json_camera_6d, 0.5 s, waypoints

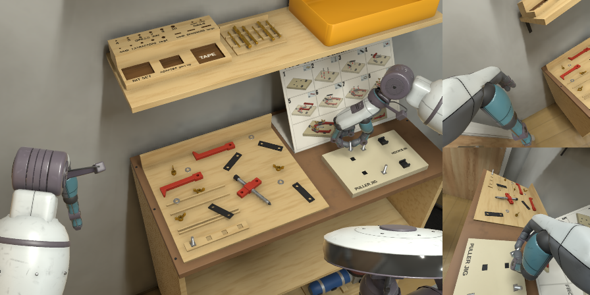R 394 -6 1534, 10 71 69, -99 3 12, 0, tips 24 44 133, 27 68 135, 9 55 81. L -340 114 1119, 2 69 72, 40 65 -64, 119, tips 22 14 152, 30 -130 154, 6 -130 154. Base. Camera 1195, -2 -69 -72
{"right": {"position": [0.394, -0.006, 1.534], "rotation": [-0.065, 0.699, -0.712, -0.993, 0.026, 0.115], "gripper": 0.000, "thumb": [0.024, 0.044, 0.133], "index": [0.027, 0.068, 0.135], "middle": [0.009, 0.055, 0.081]}, "left": {"position": [-0.340, 0.114, 1.119], "rotation": [0.916, -0.302, 0.263, 0.400, 0.653, -0.644], "gripper": 0.119, "thumb": [0.022, 0.014, 0.152], "index": [0.030, -0.130, 0.154], "middle": [0.006, -0.130, 0.154]}, "base": [0.000, 0.000, 0.000]}

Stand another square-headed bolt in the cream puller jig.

{"right": {"position": [0.412, -0.009, 1.545], "rotation": [-0.394, 0.679, -0.620, -0.890, -0.114, 0.441], "gripper": 0.000, "thumb": [0.024, 0.048, 0.131], "index": [0.028, 0.065, 0.133], "middle": [0.009, 0.054, 0.082]}, "left": {"position": [-0.340, 0.114, 1.119], "rotation": [0.916, -0.302, 0.263, 0.400, 0.653, -0.643], "gripper": 0.119, "thumb": [0.022, 0.014, 0.152], "index": [0.030, -0.130, 0.154], "middle": [0.006, -0.130, 0.154]}, "base": [0.000, 0.000, 0.000]}
